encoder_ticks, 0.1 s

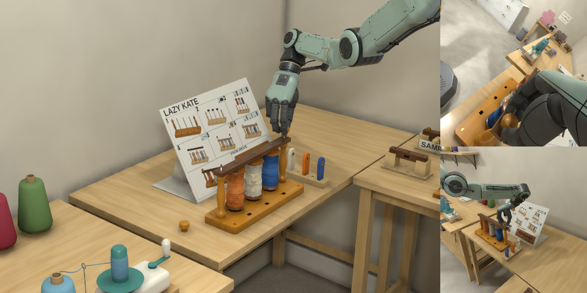R joints 13 45 39 30 -107 -125, 644 -40 206, 0 1 -100, -43 90 1, 21, tips 20 34 148, 31 74 149, 8 73 149, -14 52 67. Torso joints 832. Base. Camera -879 1332 1013, 74 -55 -39, -59 -80 1
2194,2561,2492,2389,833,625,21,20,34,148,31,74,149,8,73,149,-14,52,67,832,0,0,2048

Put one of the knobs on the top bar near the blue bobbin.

2193,2567,2468,2386,849,616,6,21,46,145,30,68,147,8,68,147,-14,52,67,832,0,0,2048
